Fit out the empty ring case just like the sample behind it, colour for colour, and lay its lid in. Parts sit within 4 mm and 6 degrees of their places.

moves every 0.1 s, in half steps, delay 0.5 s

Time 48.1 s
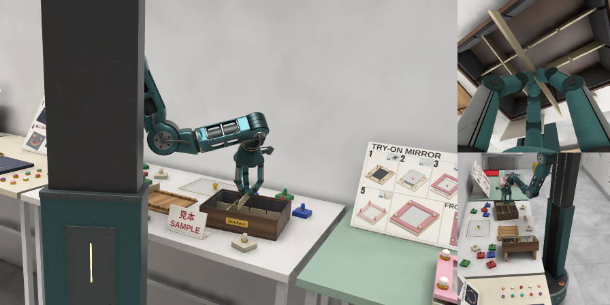C513 R521605574503600508516508402000t500493652i509505653m494504652e457560547

R497510500500502487500
R498508499
R500508500500500500500
R501508498
R500504500
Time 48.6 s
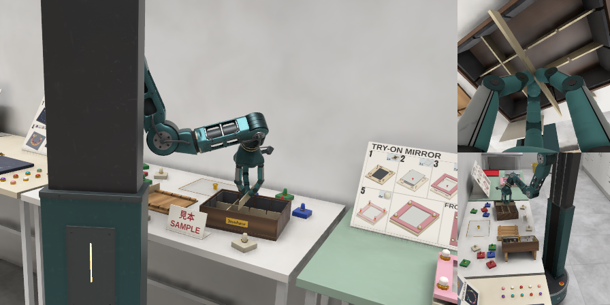C513 R521606574505600508516507402000t500493652i509505653m494504652e456560547

R496502502
R493500502
R492502501
hold
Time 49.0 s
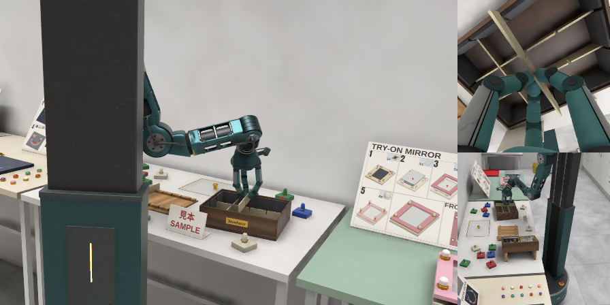C513 R521608574510599508516506401000t500493652i509505653m494504652e453562547

R498504499
R501506498496500502500
R502510501493500502500
R500510503492500504500
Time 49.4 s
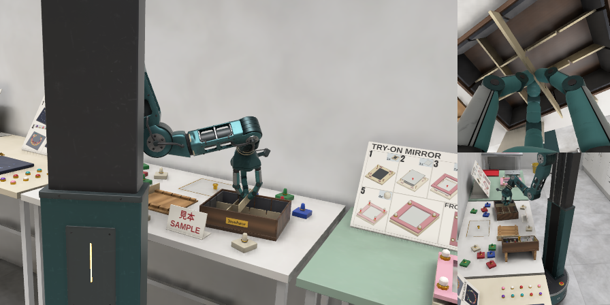C513 R520608574510599508516506401000t500493652i509505653m494504652e452562547

R500508503493500502500
R504504501494500501500
R506502499
R507502498
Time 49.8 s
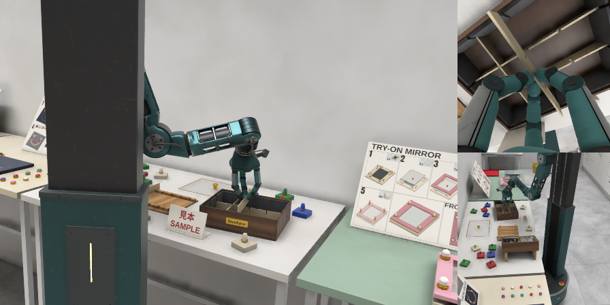C513 R520609574510599508516506401000t500493652i509505653m494504652e452562547

R507502498
R504502498
R502504501497500500500
R500508503
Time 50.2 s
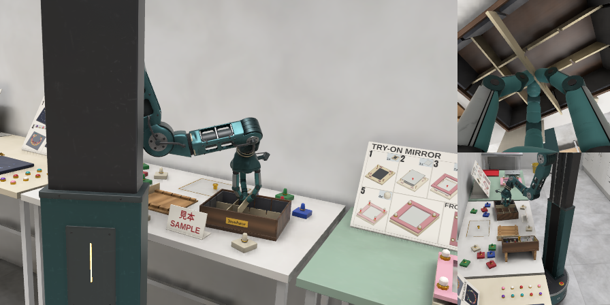C513 R520611574508600502516501401000t500493651i509505653m494504652e453561548

R499510502
hold
hold
hold
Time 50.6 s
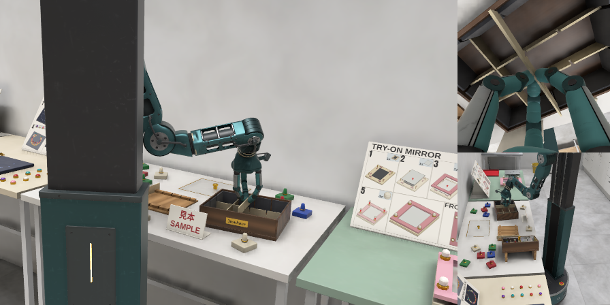C513 R521611574508600502516500401000t500493651i509505653m494504652e454561548

R500508500
R502516501499500502500
R500524503
R499526502
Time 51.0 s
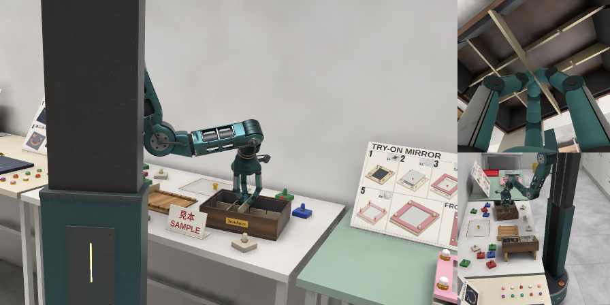C513 R521613575507600500516499401000t500493651i509505653m494504652e454561548

R498526499
R498524499
R500520500
R500516500
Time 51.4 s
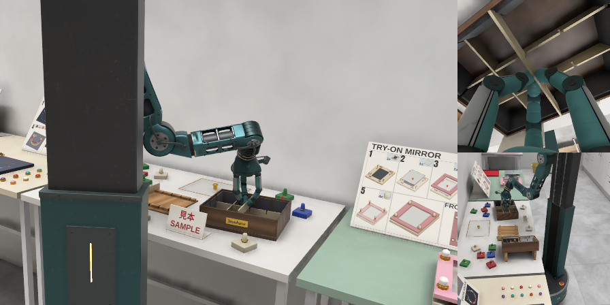C513 R521615575507600500516499401000t500493651i509505653m494504652e454561548

hold
hold
hold
hold
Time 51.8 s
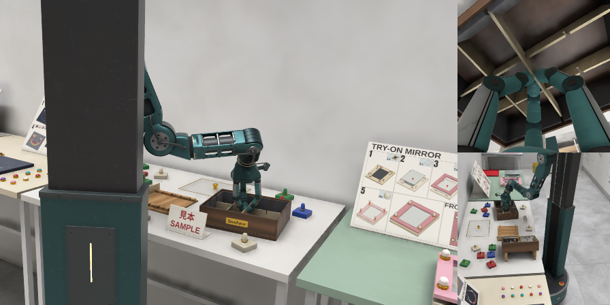C513 R521620575507600500516499401000t500493651i509505653m494504652e454561548

R500498500t500508495i484491489m512493491
R500496500t500496499i497498496m499500498
R500494500t500489501i506504499m491505500
R500488500t500488501i508504499m489506501
R500478500t500489502i508505500m488507502
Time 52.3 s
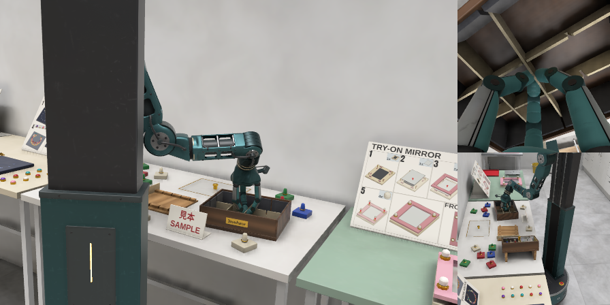C513 R521622575507600500516499401000t500493651i509505653m494504652e454561548

R500460500t500496500i505503500m494503501
R497446500i501501500m499501500
R490446507t500501500i499500501
R478454513497502500500
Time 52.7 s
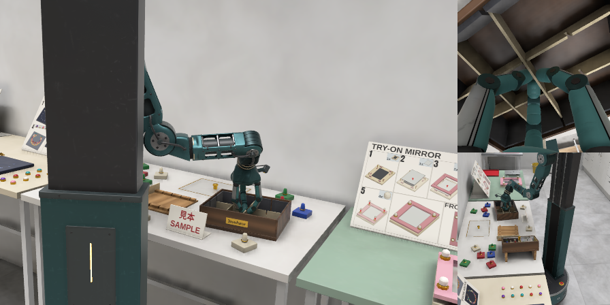C513 R521621575507600500516499401009t500486652i512507652m490506651e454561548

R460464523496502502500
R444472535496502505500
R431480545496504505500
R421486551496504505500
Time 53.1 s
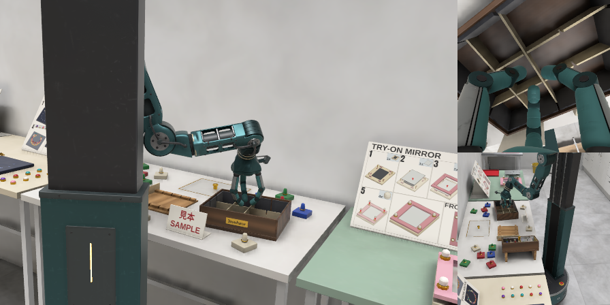C513 R520612575507600500516499401024t500480652i518510652m482510652e454561548

R416490552495504506500
R413494552495504506500
R415496553496504505500
R415496553496504505500
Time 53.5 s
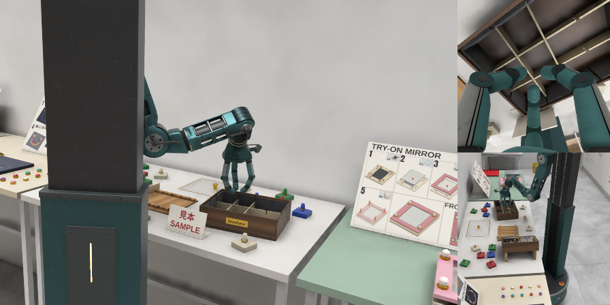C513 R513605579506600498515497401023t500480652i517510653m483510652e449563550

R415496553495504506500
R415496553495504506500
R416498552495504506500
R420498550498504506500
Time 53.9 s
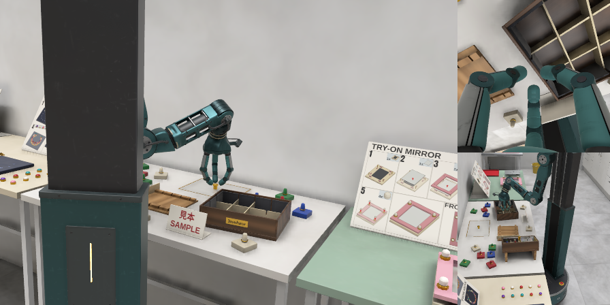C513 R493603592502600494511493401023t500480652i517510653m483510652e439565551

R429498544498504506500
R442498537
R461498525499502502500
R476500515
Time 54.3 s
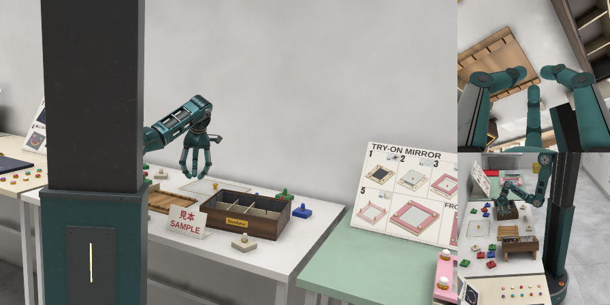C513 R475602603498599490509490401023t500480652i517510653m483510652e432566550

R490500507500500503500
hold
hold
hold
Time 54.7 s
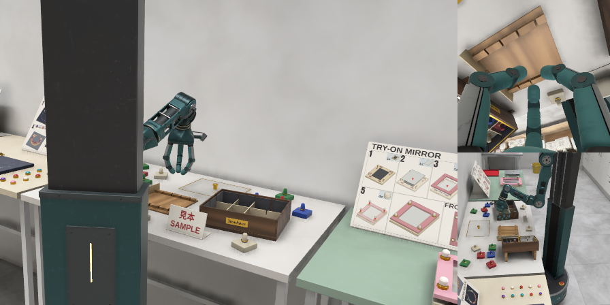C513 R462602611495599488507488401023t500480652i517510653m483510652e429566551

B500500504
B500500518
B500500534
R497500500 B500500540
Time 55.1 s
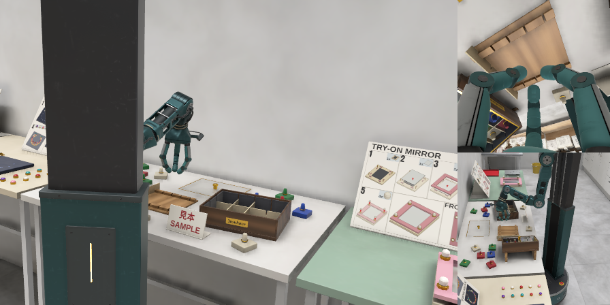C513 R458602613494599488507488401023t500480652i517510653m483510652e429566551

B500500532
hold
R503498500
hold
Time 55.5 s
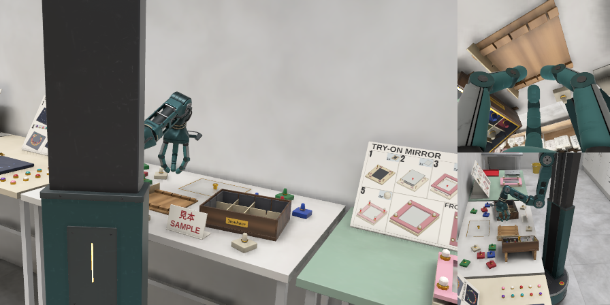C513 R457602614494599488509488401023t500480652i517510653m483510652e429566552

R503500500
hold
hold
R497502500
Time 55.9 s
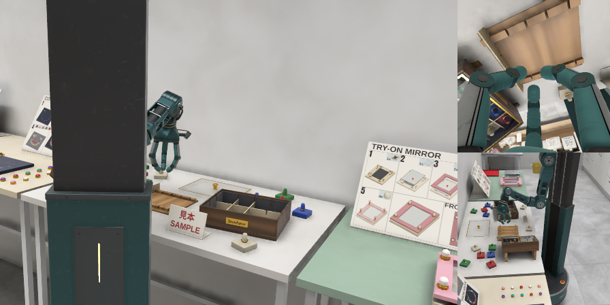C513 R448602616495599487517488402023t500480652i517510653m483510652e426566552

R490516502500502500500
R479534505500504500500
R458546510500508500500
R441550513500512500500
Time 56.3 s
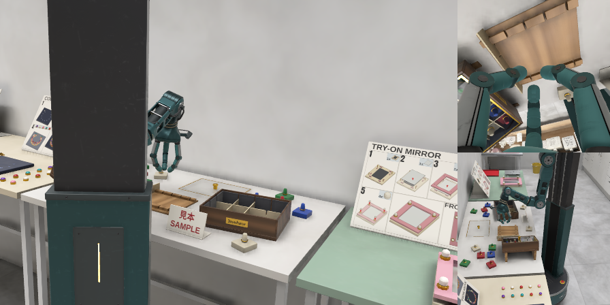C513 R449601616495599487517488402023t500480652i517510653m483510652e426566552

R430552514500516500500
R433548514503514500500
R449536510503510500500
R469524507501508501500
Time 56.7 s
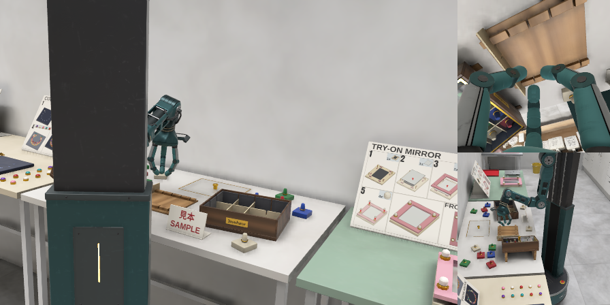C513 R446606617495599487515488402023t500480652i517510653m483510652e425566550

R486512503
hold
R500500500
hold
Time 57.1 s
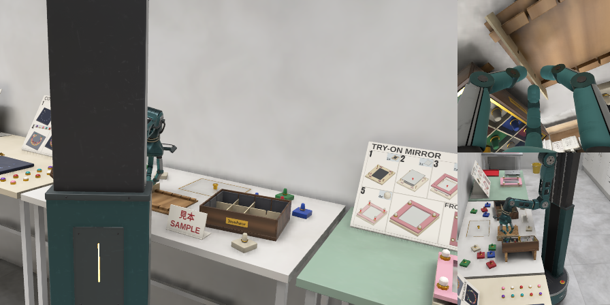C513 R432617620494599488505488401023t500480652i517510653m483510652e423566546

R500502500t500503500i497498499m502499500
R500514500t500505500i495497499m504498500
R500524500t500505500i495497500
R500524500t500505500i496498500m504498500
R500516500t500505500i496498500m504498500
Rt500505500i495497500m504498500
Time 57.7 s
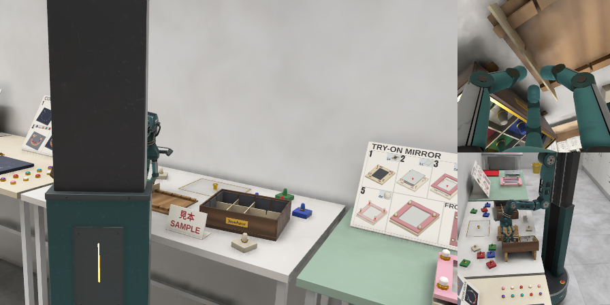C513 R429619620493599488502488401023t500480652i517510653m483510652e422566545

Rt500505500m504498500
Rt500501500i500500499m504498500
Rm504497500
Ri500500499m505497500
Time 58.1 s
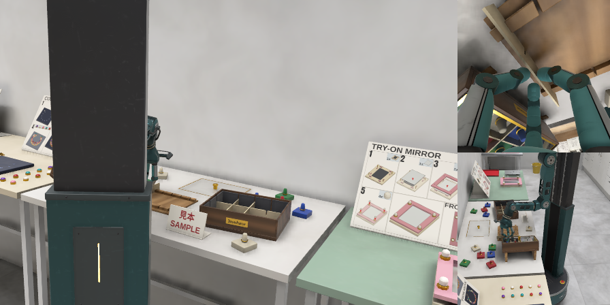C513 R429623620493599488503488401013t500486652i512507653m486508652e422566545

R500496500m505497500
R500490500t500507497i492495496m507496495
R501482499t500512494i484491491m514492490
R510472495499498499500t500517490i479488485m519489484
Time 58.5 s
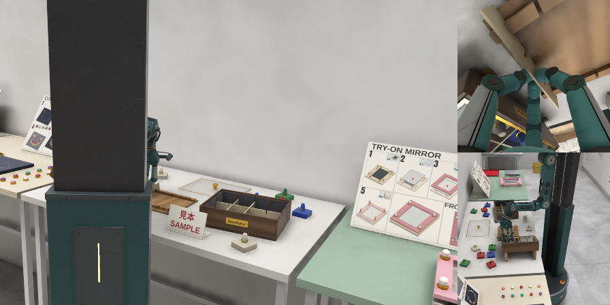C513 R429624620493599488503488401006t500490653i510506653m490506653e422566545

R519462491t500515491i480488486m518489486
R536456485
R554456474499498501500
R574460465
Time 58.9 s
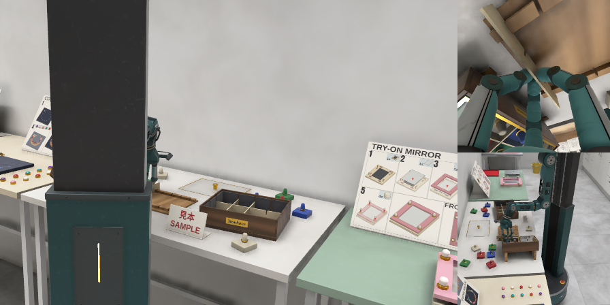C513 R429623620493599488503488401003t500491652i511506653m494504653e422566545

R585466459497496500500
R592474457497496500500
R592480457497496500500
R593484456497496500500
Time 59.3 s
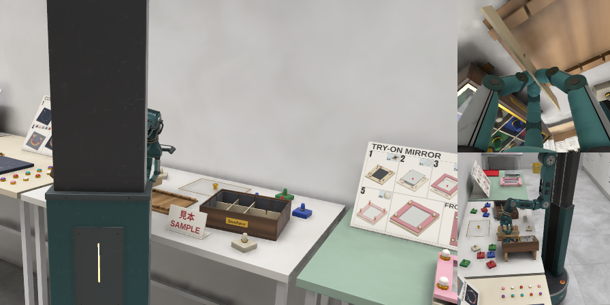C513 R432617619493599488503488401000t500493651i509505652m494503652e422566545

R593486456496496502500
R595488457494496500500
R595490457496496499500
R593492456497496500500
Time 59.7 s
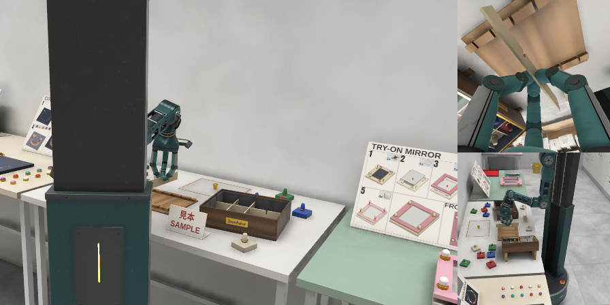C513 R450608610493599487506487401000t500493651i509505652m494503652e423566546

R590492456497496500500
R592492457
R593494456497498500500
R593494456497496500500
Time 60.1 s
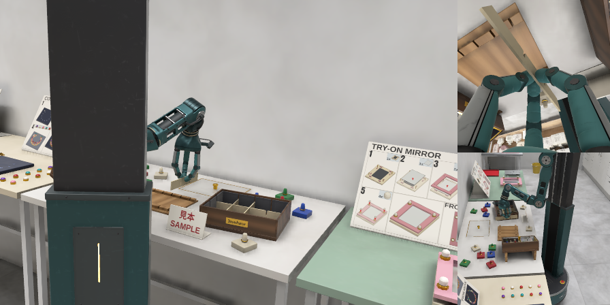C513 R470605601492598485509485401000t500493651i509505652m494503652e429566551

R593494456497496500500
R593496456496496499500
R592498457496496499500
R589500457497496500500
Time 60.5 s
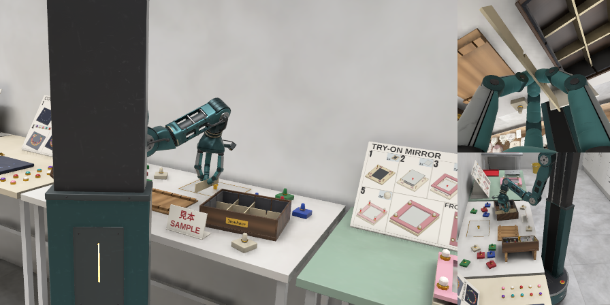C513 R490603591492598483511484402000t500493651i509505652m494503652e441564554

R589500457
R578504463499498499500
R564508469499496499500i481489487
R543514480
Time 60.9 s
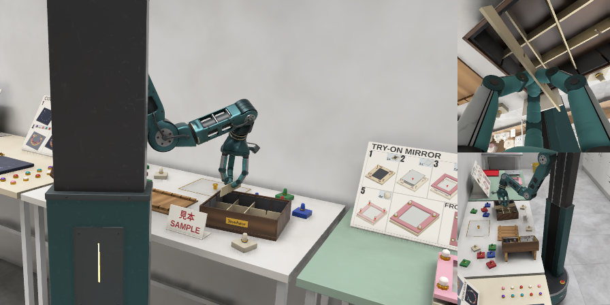C513 R510602581492598481514482403000t500493651i509505652m494503652e456559555

R526516486
R511510494499500499500
hold
hold
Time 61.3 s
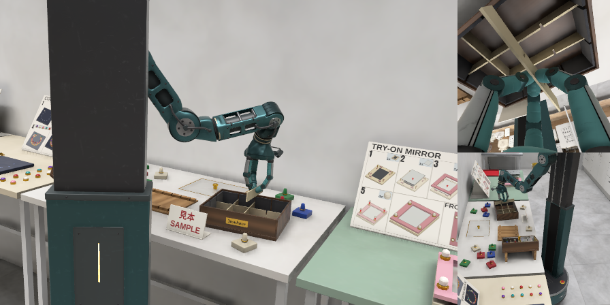C513 R528603573491598480516481403000t500493651i509505652m494503652e472550554

hold
R499506499503500497500
R499510499505500494500
R499510499
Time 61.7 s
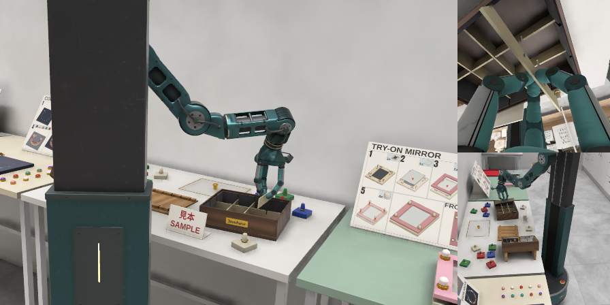C513 R535606569492597479517480403000t500493651i509505652m494503652e478546554

R500510500
R500508500
R499506501
R497504503
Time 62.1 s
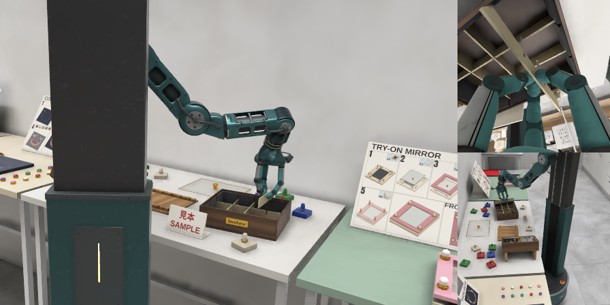C513 R535606569492597479517480403000t500493651i509505652m494503652e477546553

R496502502
R494500503
R493502504
hold
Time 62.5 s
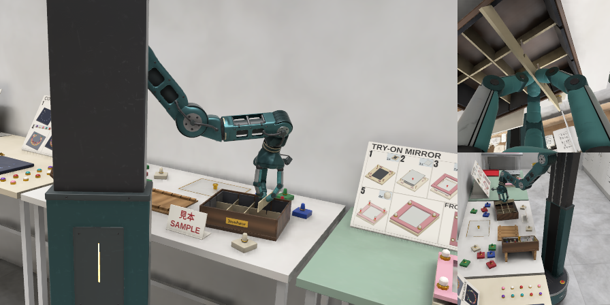C513 R535608569495598481517482403000t500493651i509505652m494503652e476547553

R500504503503500500500
R501506501504500498500
R503510500507500498500
R500510500508500497500
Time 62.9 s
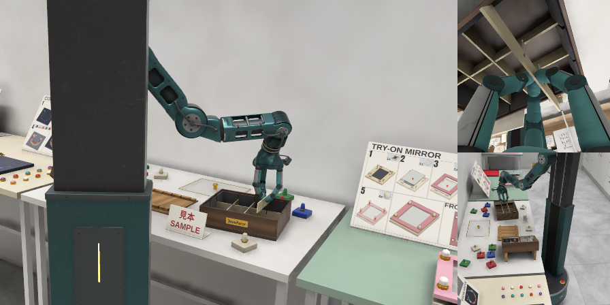C513 R534609570495598481517482403000t500493651i509505652m494503652e475548553

R500508500508500497500
R503506500
R506506497
R508504497
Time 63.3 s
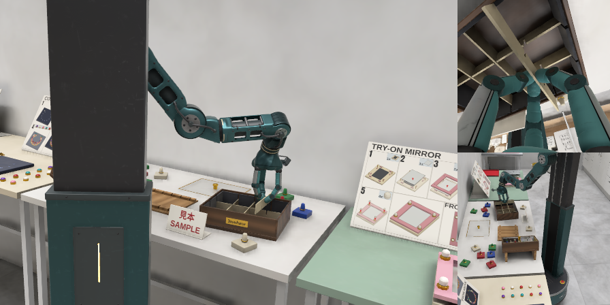C513 R534609570495598482516483403000t500493651i509505652m494503652e474548553

R507502498501500499500
R503502500
R499504501
R497506500501500499500
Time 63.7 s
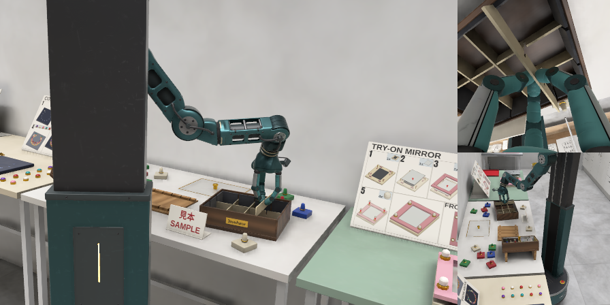C513 R534611570497599487516488402000t500493651i509505652m494503652e473549551

R497508500503500500500
hold
hold
hold
